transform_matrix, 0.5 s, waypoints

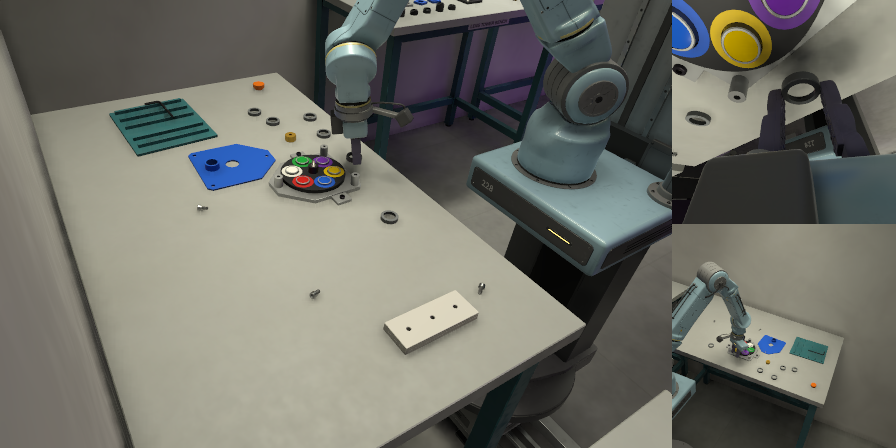R 428 -176 43, -12 7 -99, -50 -87 0, 30. Base. Camera 924 502 543, -44 -65 -62, -85 52 6
matrix: 0.858 -0.500 -0.117 0.428 -0.495 -0.866 0.068 -0.176 -0.135 -0.001 -0.991 0.043; gripper: 0.030
base: 0.000 0.000 0.000

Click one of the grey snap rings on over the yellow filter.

matrix: 0.858 -0.500 -0.118 0.479 -0.495 -0.866 0.069 -0.166 -0.136 -0.001 -0.991 0.046; gripper: 0.020
